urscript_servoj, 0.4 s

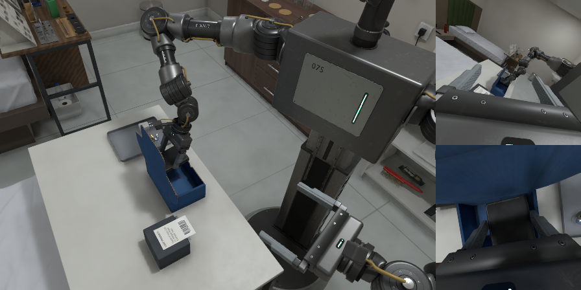R joints 82 70 -122 132 -44 -49 -34, 384 -409 128, 41 -8 -91, -20 -98 -1, 89. L joints 62 45 -42 106 -44 33 -92, 528 113 506, 0 -100 -7, -97 -2 26, 110. Torso joints 875. Base. Camera 861 216 1014, -53 -44 -72, -67 74 5
servoj([1.4288, 1.2287, -2.1356, 2.2955, -0.7614, -0.8590, -0.5961]) # right
rq_move(49) # right
servoj([1.0745, 0.7926, -0.7248, 1.8419, -0.7689, 0.5762, -1.6072]) # left
rq_move(0) # left
set_torso([0.875])
set_base([0.000, 0.000, 0.0000])

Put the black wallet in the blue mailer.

servoj([1.4505, 1.1294, -2.1481, 2.2902, -0.8848, -0.8883, -0.3585]) # right
rq_move(63) # right
set_base([0.000, 0.000, -0.0001])
